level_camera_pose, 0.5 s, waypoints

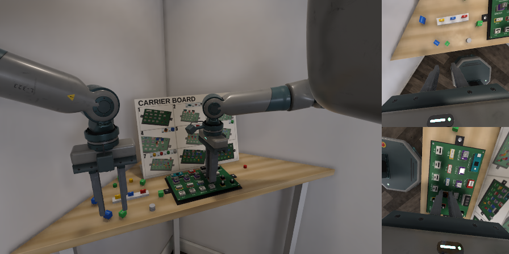R 70 415 661, 0 100 0, -36 0 93, 17. L -192 353 429, 0 100 0, 93 0 36, 40. Base. Camera 449, 0 32 95, 100 0 0
R518604415500600500464500593017 L452588357500600500593500536040 B500500500

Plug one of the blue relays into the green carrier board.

R518603415500600500464500593032 L452588357500600500593500536032
